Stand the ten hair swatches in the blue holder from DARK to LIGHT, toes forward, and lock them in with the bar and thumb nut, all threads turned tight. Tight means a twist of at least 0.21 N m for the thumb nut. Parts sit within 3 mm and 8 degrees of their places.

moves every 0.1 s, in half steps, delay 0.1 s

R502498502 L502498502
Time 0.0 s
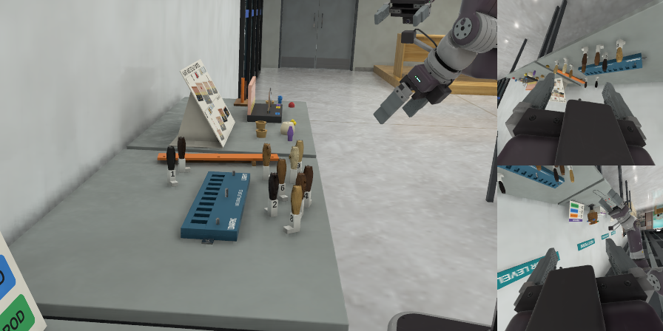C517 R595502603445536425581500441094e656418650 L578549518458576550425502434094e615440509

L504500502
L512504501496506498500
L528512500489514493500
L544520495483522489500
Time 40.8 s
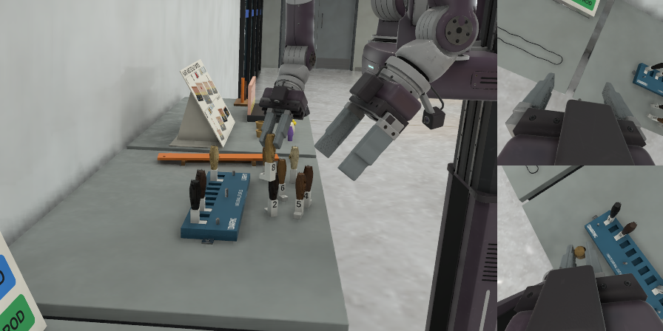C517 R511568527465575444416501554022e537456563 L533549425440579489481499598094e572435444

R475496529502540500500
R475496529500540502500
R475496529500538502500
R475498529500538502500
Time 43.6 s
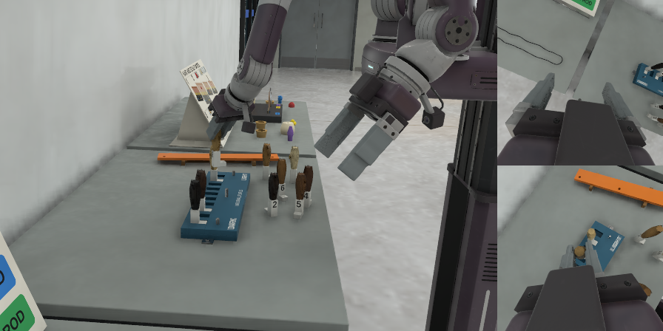C517 R480575570464576554583501555022e528471554 L533549425440579489481499598094e572435444

R492518522500538502500
R494522520500538502500
R497526515500536500500
R500532510500526500500
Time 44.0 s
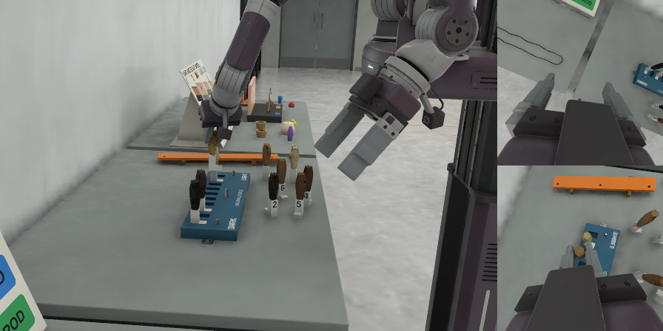C517 R478581574483575563597500526022e524481555 L533549425440579489481499598094e572435444

R503534505500514502500
R502522502500506502500
hold
R502500502
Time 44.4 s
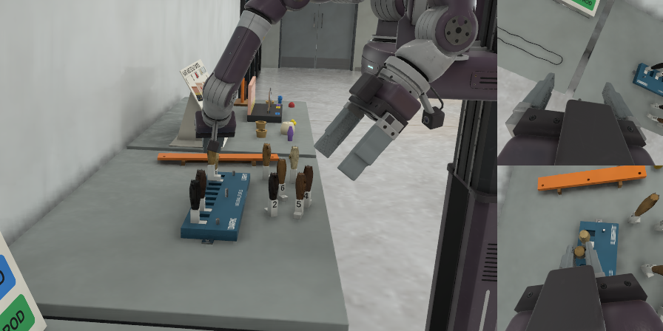C517 R478586575487575565598501519022e523487556 L533549425440579489481499598094e572435444

hold
hold
R502498502
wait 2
R503504504500498500500
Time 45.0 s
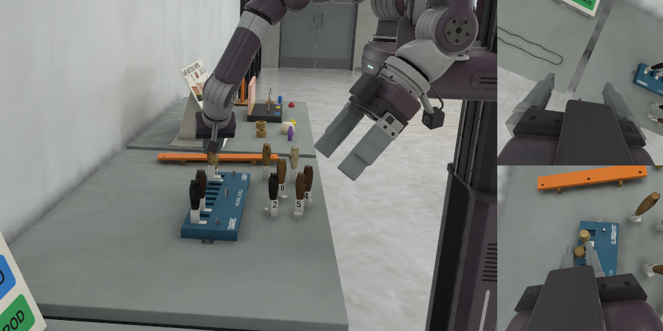C517 R478586575487575565598501519022e523487556 L533549425440579489481499598094e572435444

R503512505500496500500
R503516505
R503514504
R502514502
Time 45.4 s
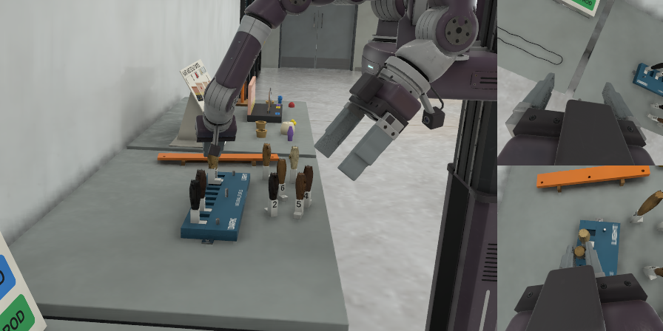C517 R478589575486575564598500521022e523490556 L533549425440579489481499598094e572435444

R502514502
R502510502
hold
hold
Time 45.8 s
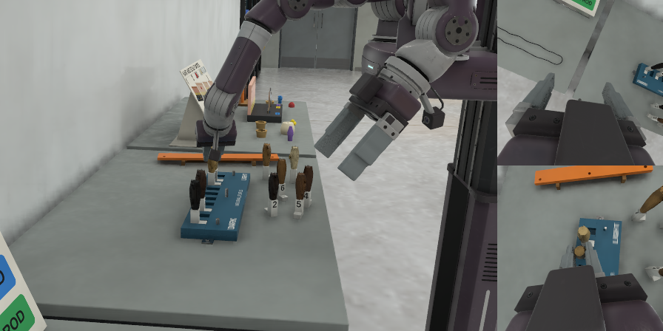C517 R478591575486575564598501521022e523492556 L533549425440579489481499598094e572435444

hold
R502502502 L483506530500514500460
R502506502500500500510 L461514559500528500460
R500506502500500500507 L447522582500534500460
R500496502 L445524593500534500482
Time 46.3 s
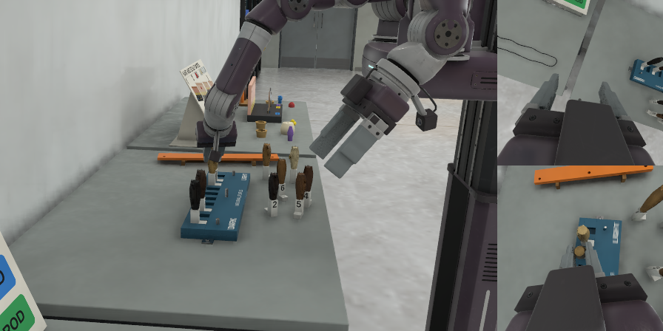C517 R478592575486575565598500521029e523493556 L526552435439579499497499600054e565437445

R503468504500496500500 L448526600500536498500
R506440509500492500517 L453528603500536500500
R517422523498486500500 L460530606500534500500
R533418542498482500500 L468530608500534500500
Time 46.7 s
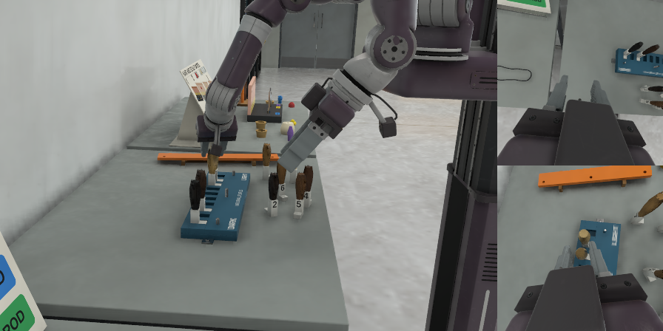C517 R478584576483575564597501525046e523480557 L515557453441580512519499598046e550443450

R545426560500478500500 L477530611500536500500
R553440571500478498500 L484532613500536500500
R558452578500478498500 L494532613500534500500
R561462582500480498500 L504532613500534500500
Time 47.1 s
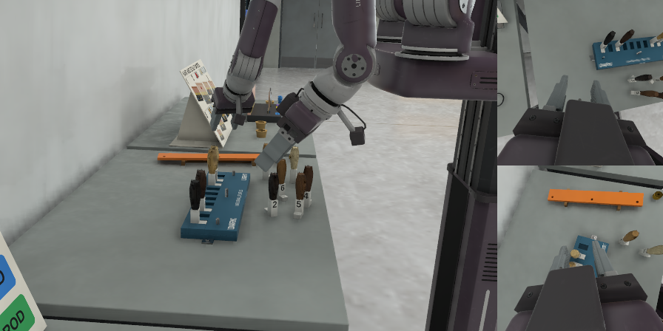C517 R488570589472576559591501541046e528460565 L510565476447580527544499590046e536450460

R565470581500480498500 L516532611498536502500
R565474581500478498500 L526534609498536502500
R565478581500478498500 L538534607500534500500
R567482582500480498500e517476576 L545532605500534500500
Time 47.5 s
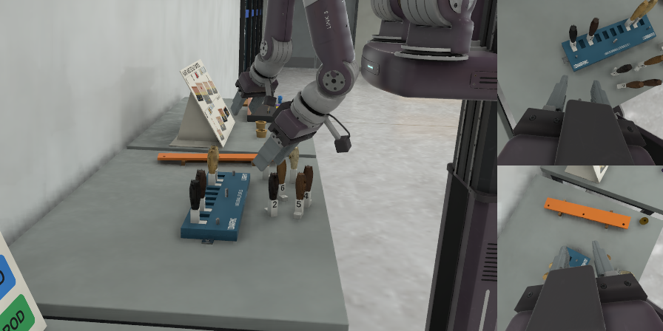C517 R502563608463577552582501557046e533451579 L514573503456580540567500574046e526459474

R567486582500480498500 L555530601500536500500
R565488579500478498500 L562530596500536500500
R565490579500478500500 L567530591500534500500
R565492579500478500500 L570528584500534500500
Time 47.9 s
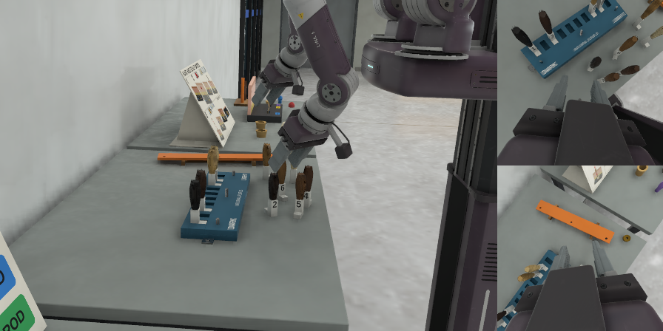C517 R514561623457577546573500568046e539447600 L524579521466581548582500557046e520469493

R562492577498478500500 L562522567500536500500
R562492577498478500500 L550514545500534500500
R564494577500480500500 L529506523500520500500
R562494577500480500500
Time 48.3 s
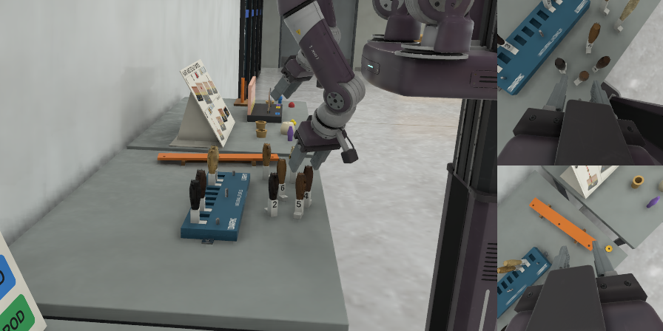C517 R529560643449578537559501580046e553446626 L536584534479581555593500536046e521474506

R562494577500478500500
R564496577500478498500
R562496577500478498500
R559496572500478500500
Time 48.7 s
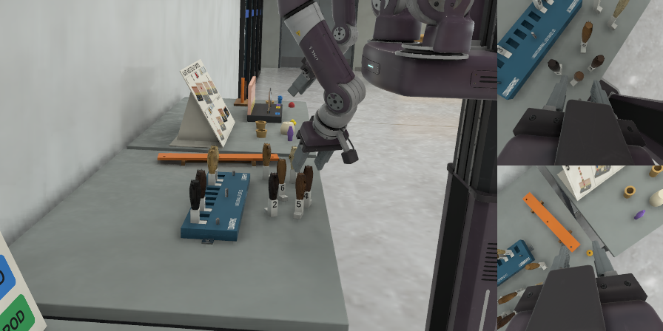C517 R541559658445578529547501588046e575445643 L536584534479581555594500535046e521474506

R548496556500478500500
R536498538500480498500
R518498519
R505498505502496500500
